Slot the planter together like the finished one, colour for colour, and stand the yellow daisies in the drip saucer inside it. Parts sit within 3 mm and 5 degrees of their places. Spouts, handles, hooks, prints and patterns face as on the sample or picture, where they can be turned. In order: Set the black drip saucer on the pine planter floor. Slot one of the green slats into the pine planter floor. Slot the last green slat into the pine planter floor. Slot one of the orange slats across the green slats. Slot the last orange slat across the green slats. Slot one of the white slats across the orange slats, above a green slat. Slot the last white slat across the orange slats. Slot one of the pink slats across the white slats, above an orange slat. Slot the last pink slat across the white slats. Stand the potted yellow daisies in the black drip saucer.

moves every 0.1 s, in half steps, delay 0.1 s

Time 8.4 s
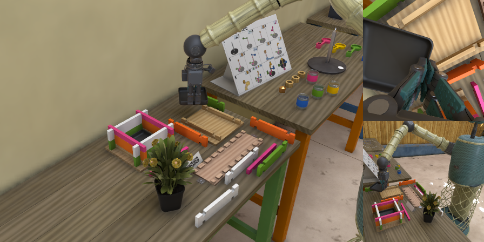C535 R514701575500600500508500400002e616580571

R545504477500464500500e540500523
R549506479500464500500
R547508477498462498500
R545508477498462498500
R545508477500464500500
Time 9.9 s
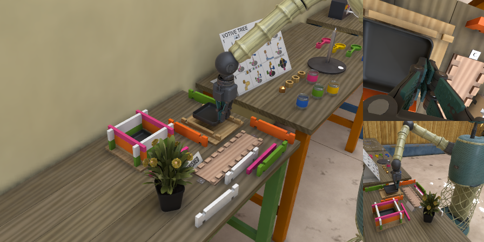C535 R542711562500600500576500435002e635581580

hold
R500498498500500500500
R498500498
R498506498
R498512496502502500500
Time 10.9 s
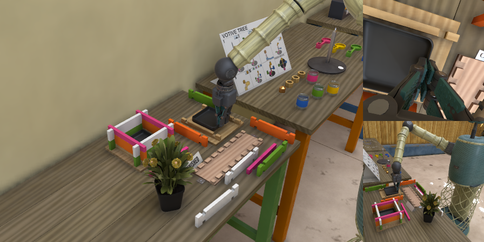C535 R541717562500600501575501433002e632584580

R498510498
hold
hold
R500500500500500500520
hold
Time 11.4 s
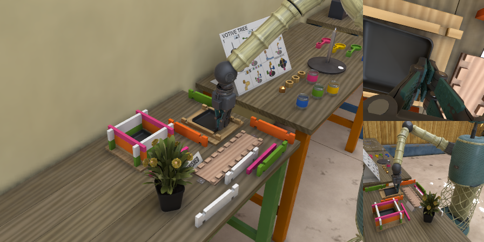C535 R541720561500600501572501431002e631585580

hold
R500498498
hold
hold
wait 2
R500484500
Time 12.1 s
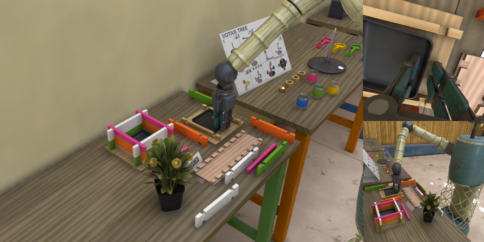C535 R541720561500600501572501431026e631585580

R502466498
R509454489e526476501
R523452478e530474499
R538460464500498500500e534468498
R554470448500498498516e535466496
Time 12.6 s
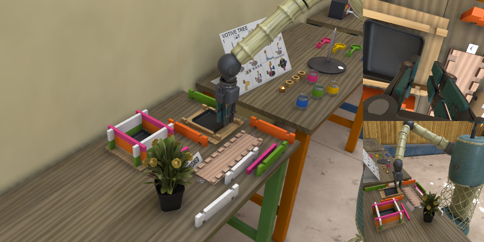C535 R544710558499600501572501431026e636580580

R566478437500498498500e535466496
R572482430500496500500e535466494
R577484426e533468494
R577488426498498498500e529472493
R577490426498498498500e525474491
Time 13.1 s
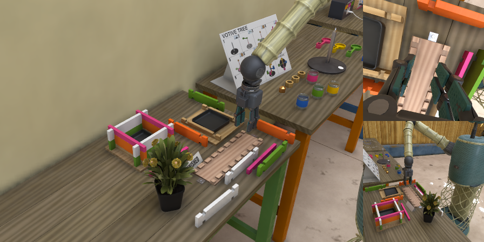C535 R563705540499600501574501433042e645570578

R577492426498496498500e523476493
R574494430e517478492
R568498437e507484491
R554506448500498498500e499492494
R541512460e490500497
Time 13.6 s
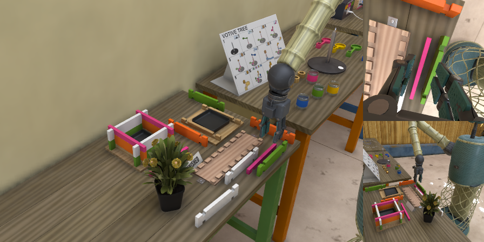C535 R583704521500600501576501435042e651563576

R523516476e488506501
R507516491e488508503
R502512496498500500500e492506501
hold
hold
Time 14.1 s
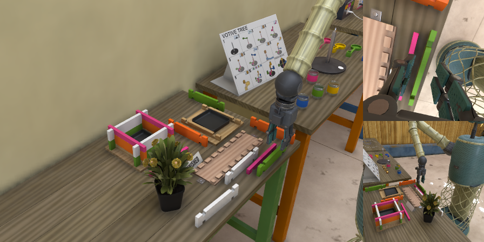C535 R587707517500600500576500435042e648564575

R498498500
R498500500
R494506495
R489516489
R487526486
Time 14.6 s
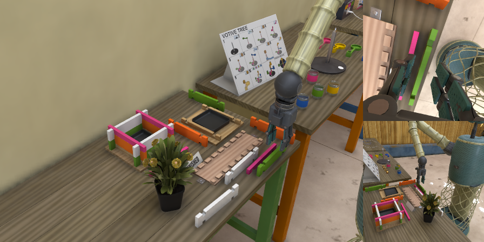C535 R586708516500600500576500435042e647564575

R489534487
R493534491e467524504
R496532498
R500524500
R500516500
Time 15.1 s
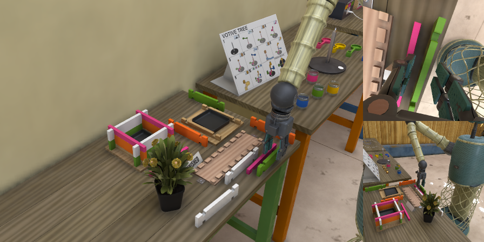C535 R584717514500600500576500435042e637570575

hold
hold
R502500498500500500460
R500500498500500500460
R500500500500500500460
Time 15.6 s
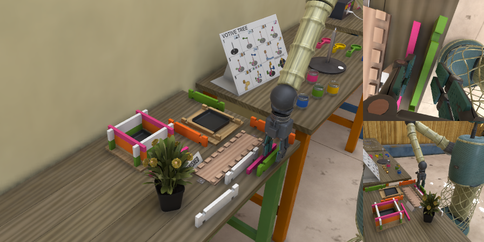C535 R584719514500600500576500435036e635571575

R500498500500500500474
hold
hold
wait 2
R500484500
R498466502
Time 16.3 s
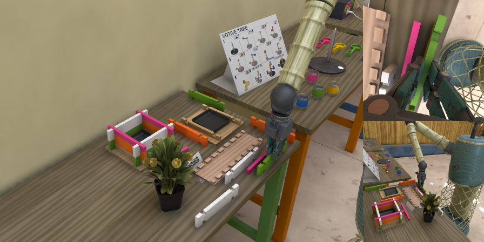C535 R584718514500600500576500435011e636571575

R489442511e545466497
R477424524e563464499
R461428546e560472501
R449444563e544488505
R435466573e523504511
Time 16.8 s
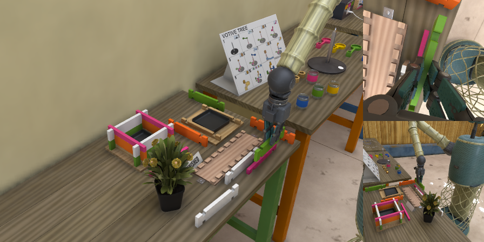C535 R580703520500600500576500435011e648563574

R433482577e507516513
R433494579e495522511
R433498579e489524511
R433502579e481526510
R433508579e475528509
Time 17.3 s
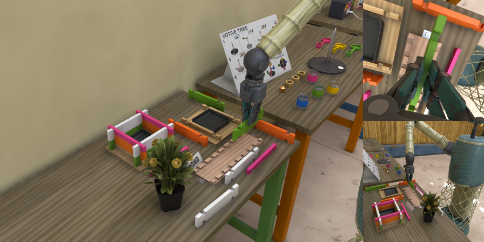C535 R562698541501600499576499435011e650568578

R438516571e469530507
R444524564e467532506
R459532546502498500500
R475536529
R488530513
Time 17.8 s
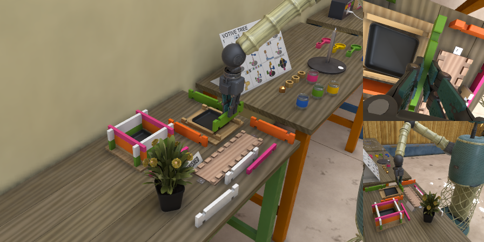C535 R547703560501600499576499436011e642576580

R498520502
R500510498
hold
hold
hold
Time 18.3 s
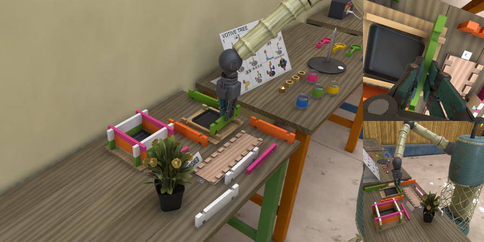C535 R545708561501600500577500436011e639578580

R500504498500500502500
R500510496502502504500
R500514498
R498516498
R498514498
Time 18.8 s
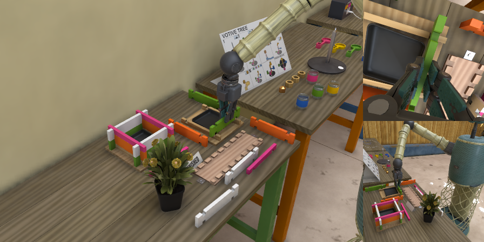C535 R545711561499600501576501435011e638579580

R500512500e500510504
R500510500
R500512500
R500514498
R500516498
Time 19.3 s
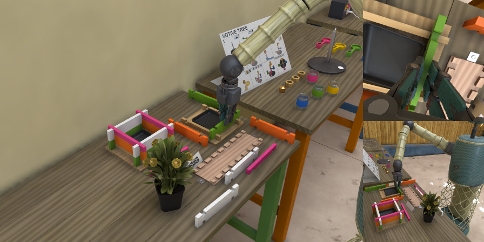C535 R545714561499600501576501435011e637581580

R500516498
R500516500
R500512500
R500506500
R500504500
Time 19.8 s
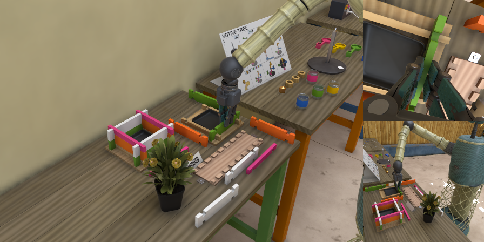C535 R545715561499600501576502435011e636581580

hold
hold
hold
R500502500500500500523
hold
hold
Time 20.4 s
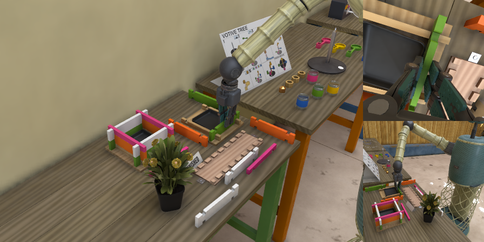C535 R545716561499600501576501435023e636581580

R500498498
hold
hold
hold
hold
R500482500
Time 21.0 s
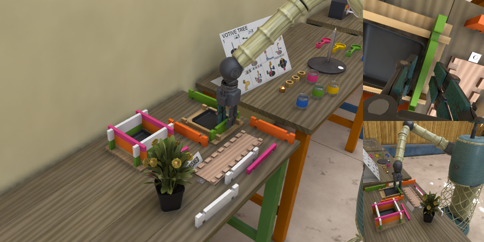C535 R545716561499600501576501435034e636581580

R500466500e520488502
R497454506500506502500e524486503
R496454514500512500500e520482498
R493464523500520500500e512486497
R490478531500528500508e504490496
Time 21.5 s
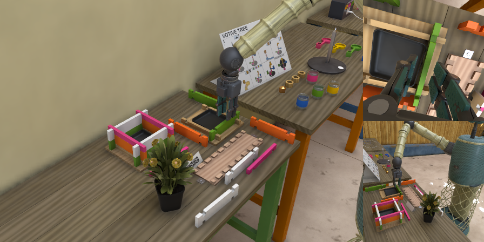C535 R545706563499600501572502430034e640578580

R488486539500536500500e498496498
R488492539500538498500e496502500
R489496541500538498500e494500497
R487498541500538500500e492498497
R487498541500538500500e492500497
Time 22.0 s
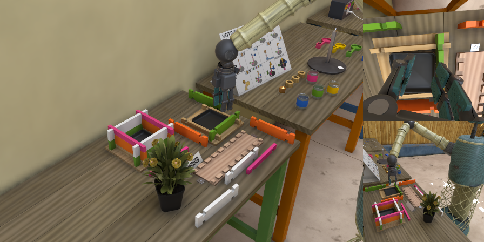C535 R542703574500600501544501410042e640577580

R489498541500538500500e490500497
R489498541502538500500e490502497
R487496541502538500500
R487498541500538500500
R487496541500538500500
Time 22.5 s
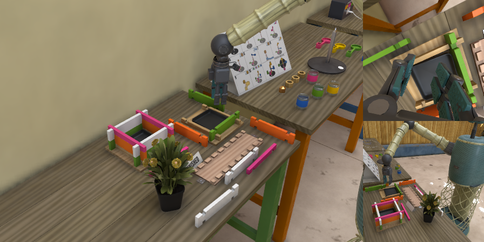C535 R538703586500600501510501400042e638577579

R489498541500538500500
R489498541502538500500
R487498541502538500500e488506499
R487498541500538500500
R489498541500538500500
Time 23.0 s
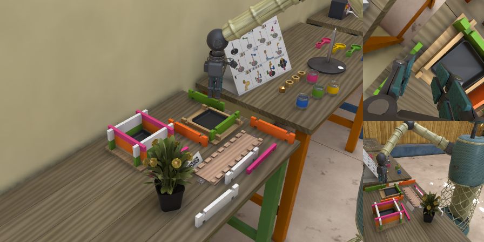C535 R535702597500600500473500404042e634578578

R487498541500538500500
R488502539500536500500
R490506535502532500500
R493512529502528500500e488514501
R493516523500522500500
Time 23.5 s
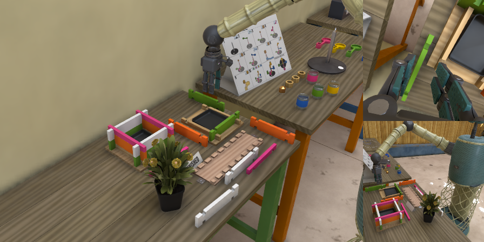C535 R532703608500600500443500418042e629581577

R496518514500512500500
R498518504
hold
R500502498
hold
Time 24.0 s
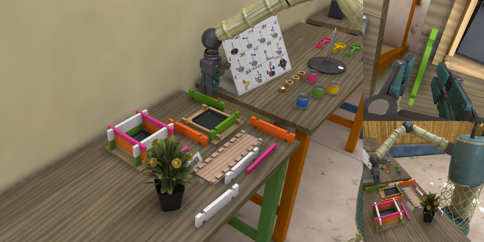C535 R532707611500600500437500423042e627584578

hold
R493512505500502500500
R487526511
R487540509
R491544507
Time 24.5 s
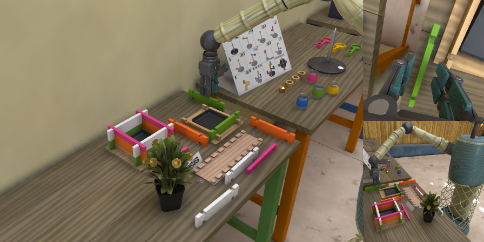C535 R530711612500600500436500423042e625587578

R498536502
R500522498
R500510498
hold
hold
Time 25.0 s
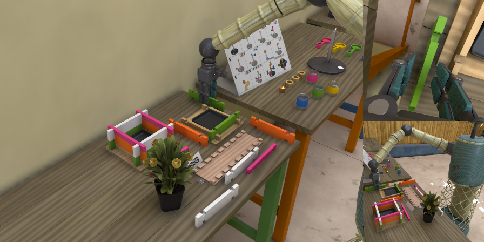C535 R529719613500600500436500423042e621592578

R500498498500500502460
R500498498500500502460
R500498500500500500461
hold
hold
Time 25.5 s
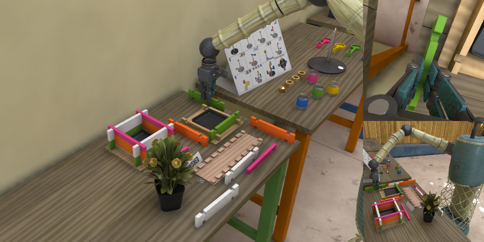C535 R529718613500600500436500423011e622592579

hold
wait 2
R500484498e508494501
R498464496500498500500e512482499
R497446492500490500500e516472498
R496434485500482500500e521466496
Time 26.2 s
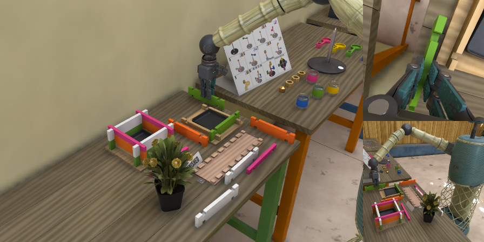C535 R529714613499600500437500422011e623590579

R492428481500472500500e521466496
R493428477500466498500e519470496
R493434475500464498500
R491442475500464500500
R489454475498464500500
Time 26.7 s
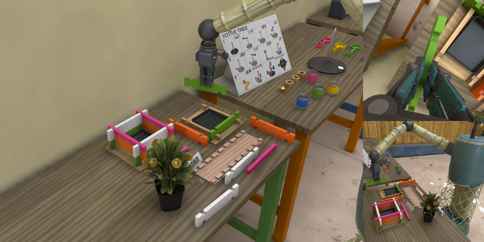C535 R527695607500600500462500407011e628582577

R491468475498462500500
R491480475500462500500
R491488475500464500500
R491496475500464500500e500508504
R491502475500462500500
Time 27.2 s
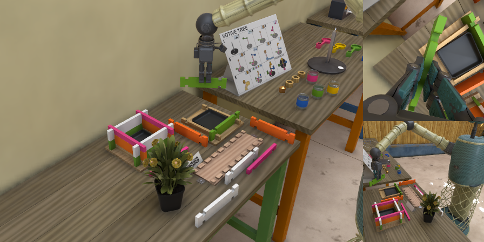C535 R525689601500600500497500400011e630578577

R491510477500462500500
R491512475498464500500
R491516473500464500500
R491520475500464500500
R491522475500462500500e493522507
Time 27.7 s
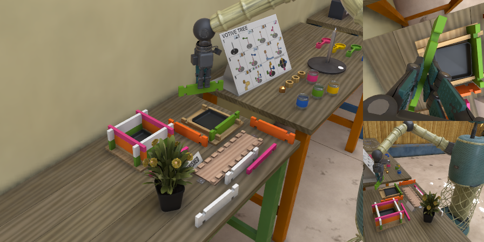C535 R522692594500600500532500405011e629581577

R491524475500462502500
R493526475500464502500
R491526475498464500500
R491526475500464500500
R493528477500468500500
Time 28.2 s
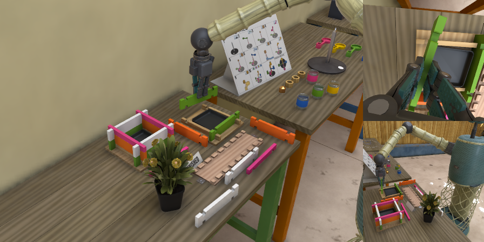C535 R520699588500600500563499422011e626586579

R494532481500474500500
R495532487500480500500
R497526494e495522506
R500520496500496502500e499516506
R502510500e500506502
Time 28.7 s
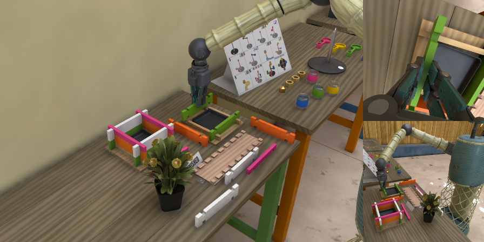C535 R518708584501600500576499435011e623591579

R500500500500500500500e498502500
hold
hold
R502504500
R502510500
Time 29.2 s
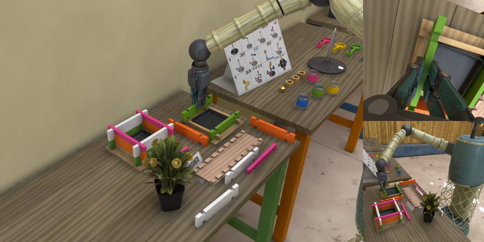C535 R518708584500600500576500435011e623592579

R502516498
R500518498
R500516498
R500512500
R500510500
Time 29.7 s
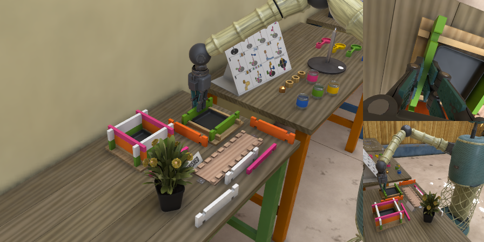C535 R519713584500600500576500435011e622594579

R500510500
R500514498
R500516498
R500516498
R500518500
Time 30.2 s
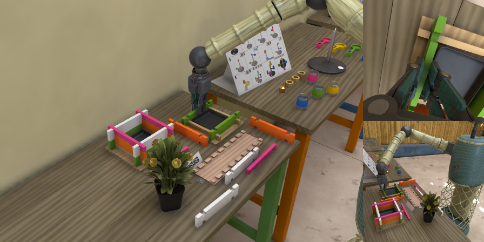C535 R519715584500600500576500435011e621595579

R500514500
R500508500
R500506500
hold
hold
R500504498500500500523
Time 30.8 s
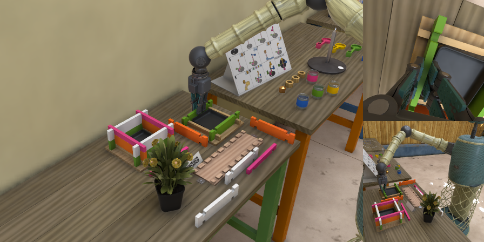C535 R518715584500600500576500435011e620595579

R500502498
hold
hold
hold
hold
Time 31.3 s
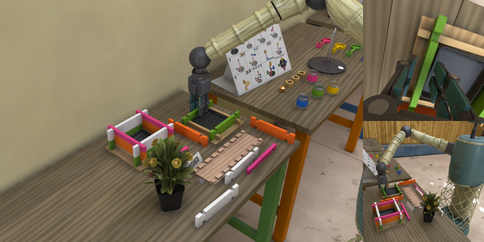C535 R519716584500600500576500435034e620595579

hold
R500498500
hold
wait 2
R500482500e508496503
R502466498e514484502
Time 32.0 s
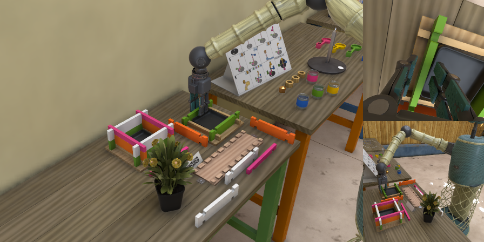C535 R519716584500600500576500435034e621595579

R511454495500506500500e520476502
R521454490500514500500
R538464484500522500500
R551478480500530500508
R559488477500534498500
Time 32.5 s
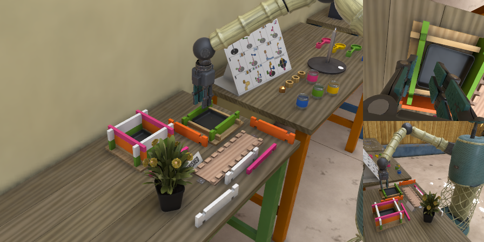C535 R523706582500600500570500428034e627588580

R563492475500536498500e544466503
R565496473500538500500e546470505
R567498473500540500500e546470503
R565498473500538498500
R563498473500538498500
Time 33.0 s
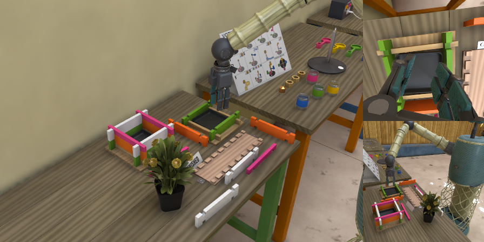C535 R541704575499600500541501409042e640578580

R563496475500538498500
R565498475500538498500e541472497
R565498475500538500500
R567500475498538500500
R565498473500538498500
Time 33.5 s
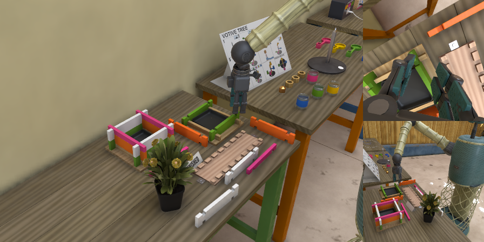C535 R558704568500600500505500400042e650569579

R565498473500540498500e533470490
R563496473500538500500e537474492
R565498475500538500500e534472488
R565498475500538498500e530470485
R563500473500538498500
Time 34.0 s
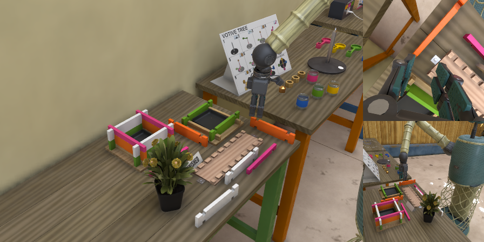C535 R576703561499600500469500405042e660561576

R561502475500536498500
R559506477500534498500
R549512479500528500500e511484489
R536516484500522500500
R521520490498514498500
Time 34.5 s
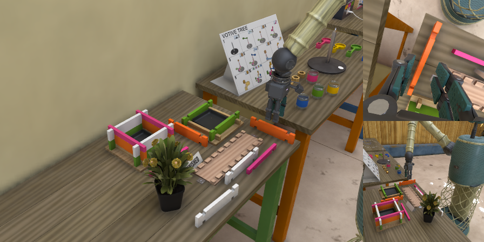C535 R592705555499600500440500420042e665553571

R508518497
R500512498
hold
R500498500
hold
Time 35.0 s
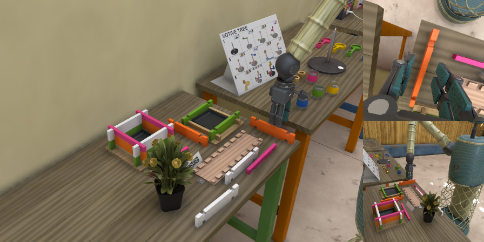C535 R595709554500600500435500424042e663554571

hold
hold
R492514503
R483528506502500502500
R483540506e461522510
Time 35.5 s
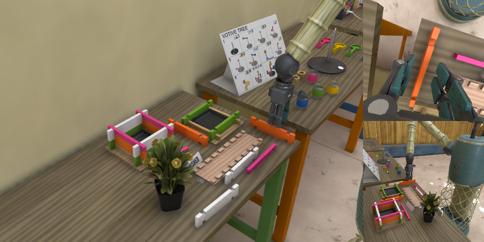C535 R594710554500600500435500424042e662554571

R490544503e462526512
R498536502
R500524500
R500512500
hold
